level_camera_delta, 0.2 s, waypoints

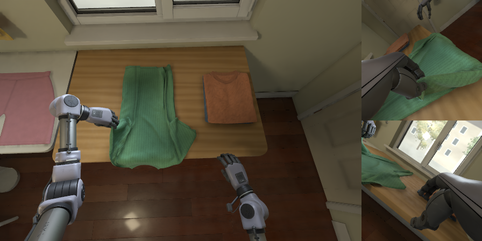R 194 772 77, -23 85 48, -23 -52 82, 55, tips 15 12 125, 24 82 126, 5 82 125, -14 82 122, -35 82 110. L -342 742 257, 4 100 1, -100 4 -3, 0, tips 16 -46 122, 22 -60 125, 5 -58 124, -11 -54 122, -30 -55 109. Base. Camera 847, 0 93 36, 100 0 0

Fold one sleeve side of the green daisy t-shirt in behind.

R500500500500500500499t500500500i500499500m500499500r500500500l501499500 L522486494500501495500t503477487i499517493m500507497r500498500l499499500 B500500500
